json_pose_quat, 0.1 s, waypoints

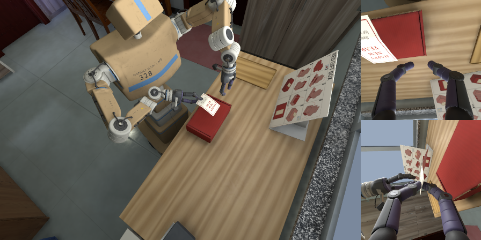R 399 62 202, 69 69 -23, -21 -11 -97, 0, tips 0 -5 145, 0 6 146. L 463 194 211, 9 1 -100, -15 99 0, 29, tips 0 23 146, 0 -23 146. Base. Camera 758 -297 962, -40 24 -89, 66 74 -10
{"right": {"position": [0.399, 0.062, 0.202], "rotation": [0.582, -0.713, 0.325, -0.218], "gripper": 0.000, "thumb": [0.000, -0.005, 0.145], "index": [0.000, 0.006, 0.146]}, "left": {"position": [0.463, 0.194, 0.211], "rotation": [0.045, -0.077, 0.996, 0.001], "gripper": 0.029, "thumb": [0.000, 0.023, 0.146], "index": [0.000, -0.023, 0.146]}, "base": [0.000, 0.000, 0.000]}

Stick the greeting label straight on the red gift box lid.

{"right": {"position": [0.400, 0.059, 0.202], "rotation": [0.584, -0.712, 0.323, -0.216], "thumb": [0.000, 0.019, 0.129], "index": [0.000, -0.031, 0.119]}, "left": {"position": [0.463, 0.191, 0.211], "rotation": [0.046, -0.077, 0.996, 0.003], "gripper": 0.030, "thumb": [0.000, 0.024, 0.146], "index": [0.000, -0.023, 0.147]}}
